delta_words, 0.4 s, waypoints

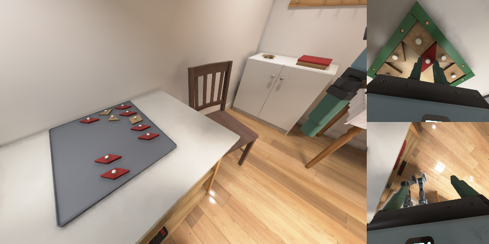R 279 146 151, 0 100 0, 100 0 -1, 110. L -746 377 77, 0 100 0, 18 0 98, 27. Base. Head 0 41. Camera 421, 0 66 75, 100 0 0

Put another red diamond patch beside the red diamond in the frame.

R right 0 L right 62 up 36 away 15 tipaway 0 B500500500
